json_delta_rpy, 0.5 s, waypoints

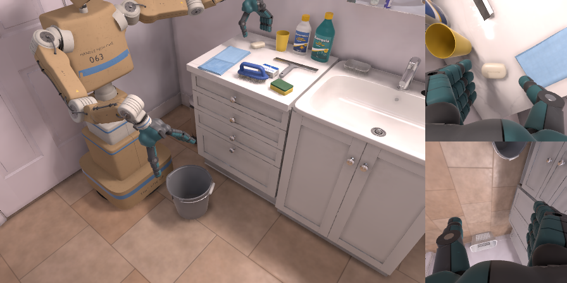R 750 -179 826, 32 28 -90, -6 96 27, 156, tips 0 -96 181, 43 93 184, 14 93 184, -14 93 184, -43 93 184. L 540 732 988, 22 -1 -98, -45 -89 -9, 105, tips 0 68 180, 43 -64 183, 14 -64 183, -14 -64 183, -43 -64 183. Camera 1474 -736 1710, -49 55 -68, 77 64 -3

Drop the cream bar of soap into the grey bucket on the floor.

{"right": {"position": {"x": 0.0, "y": -0.1, "z": -1.1}, "thumb": {"thumb_x": 0.0, "thumb_y": 0.1, "thumb_z": 0.1}, "index": {"index_x": 0.0, "index_y": -0.1, "index_z": 0.0}, "middle": {"middle_x": 0.0, "middle_y": -0.1, "middle_z": 0.0}, "ring": {"ring_x": 0.0, "ring_y": -0.1, "ring_z": 0.0}, "little": {"little_x": 0.0, "little_y": -0.1, "little_z": 0.0}}, "left": {"position": {"x": 11.3, "y": 14.0, "z": -81.1}, "rotation": {"roll": -0.9, "pitch": 2.4, "yaw": 1.1}, "grip": 0.68, "thumb": {"thumb_x": 0.0, "thumb_y": 0.1, "thumb_z": -0.1}, "index": {"index_x": 0.0, "index_y": 0.4, "index_z": 0.1}, "middle": {"middle_x": 0.0, "middle_y": 0.4, "middle_z": 0.1}, "ring": {"ring_x": 0.0, "ring_y": 0.4, "ring_z": 0.1}, "little": {"little_x": 0.0, "little_y": 0.4, "little_z": 0.1}}}
